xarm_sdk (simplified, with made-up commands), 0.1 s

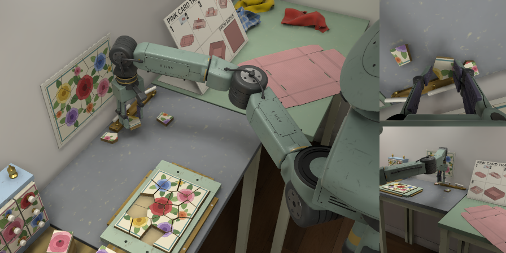R 846 -151 60, 0 0 -100, 38 93 0, 47. Base. Camera 176 680 976, 36 -65 -67, -88 -48 -1
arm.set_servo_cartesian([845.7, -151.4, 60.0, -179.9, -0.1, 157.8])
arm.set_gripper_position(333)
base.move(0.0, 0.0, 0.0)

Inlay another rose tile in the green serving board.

arm.set_servo_cartesian([832.0, -132.6, 67.0, -179.9, -0.1, 141.3])
arm.set_gripper_position(293)
base.move(-0.1, 0.0, 0.0)
